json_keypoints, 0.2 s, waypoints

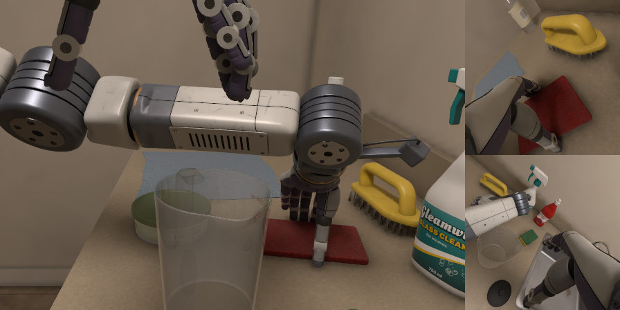R 525 19 269, 0 0 -100, 100 0 0, 96, tips 15 -12 123, 21 106 124, 4 106 125, -13 107 122, -28 104 102. L 744 248 12, 1 2 -100, -21 -98 -2, 96, tips 15 12 123, 21 -106 124, 4 -107 125, -13 -107 122, -28 -104 102. Camera 549 -263 305, 12 94 -31, 99 -11 5
{"right": {"points": [524.6, 18.5, 388.8, 466.8, 18.6, 268.8, 582.8, 18.6, 268.9], "thumb": [14.9, -12.0, 123.1], "index": [21.1, 105.6, 124.2], "middle": [3.9, 106.3, 125.3], "ring": [-12.6, 106.7, 121.6], "little": [-28.1, 104.4, 102.2]}, "left": {"points": [742.9, 245.6, 132.1, 731.7, 191.4, 10.8, 756.0, 304.8, 13.4], "thumb": [15.3, 12.0, 123.1], "index": [21.1, -105.7, 124.2], "middle": [4.1, -107.1, 124.7], "ring": [-12.6, -106.9, 121.5], "little": [-28.2, -104.4, 102.2]}}

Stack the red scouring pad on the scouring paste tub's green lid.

{"right": {"points": [526.8, 19.7, 387.7, 468.7, 19.7, 267.8, 584.7, 19.7, 267.7]}, "left": {"points": [744.2, 248.1, 126.1, 732.3, 192.8, 5.4, 756.5, 306.2, 6.8], "thumb": [15.0, 12.0, 123.1], "middle": [4.0, -106.2, 125.3]}}
